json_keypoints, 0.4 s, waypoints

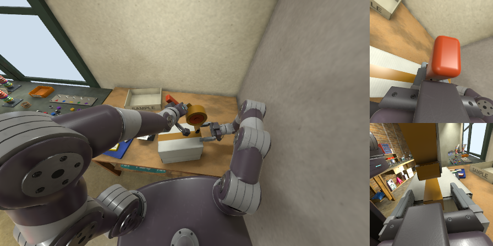R 418 -157 208, 2 100 -4, 100 -2 0, 94. L 430 -51 420, 74 -39 -55, 0 -81 59, 26. Base. Camera 14 -10 863, 60 -8 -80, -13 -99 0
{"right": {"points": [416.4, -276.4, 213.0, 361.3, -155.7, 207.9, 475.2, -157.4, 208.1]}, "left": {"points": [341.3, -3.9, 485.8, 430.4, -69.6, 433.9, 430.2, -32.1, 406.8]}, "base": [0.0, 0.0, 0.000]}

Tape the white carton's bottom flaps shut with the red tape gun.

{"right": {"points": [417.0, -277.4, 210.4, 361.9, -156.8, 203.1, 475.9, -158.6, 203.4]}, "left": {"points": [339.5, -71.0, 450.5, 427.6, -124.2, 388.0, 427.7, -107.3, 377.1]}, "base": [0.1, -0.1, 0.000]}
